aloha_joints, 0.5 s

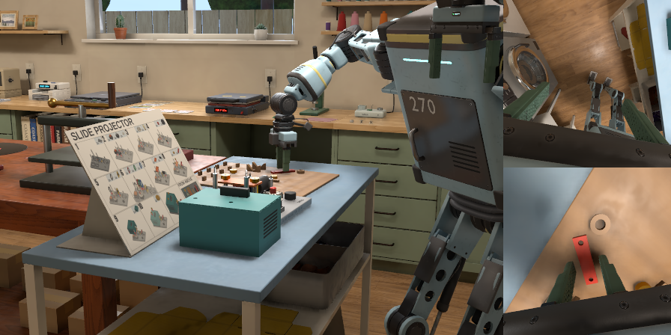R joints 84 110 -102 109 86 -52 2, 206 -608 830, 0 0 -100, 6 100 0, 36. L joints 143 67 -86 122 -59 111 -110, 332 313 1198, 0 0 -100, 15 -99 0, 110. Torso joints 458. Base. Camera 1175 1206 1282, -42 -88 -22, -90 43 0
[2.497, 1.178, -1.503, 2.137, -1.034, 1.936, -1.923, 1.00, 1.460, 1.919, -1.783, 1.900, 1.508, -0.907, 0.043, 0.33, 0.458, 0.000, 0.000, 0.000]

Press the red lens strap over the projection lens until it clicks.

[2.494, 1.178, -1.505, 2.138, -1.036, 1.934, -1.924, 1.00, 1.467, 1.903, -1.814, 1.885, 1.499, -0.886, 0.047, 0.00, 0.459, 0.000, 0.000, 0.000]
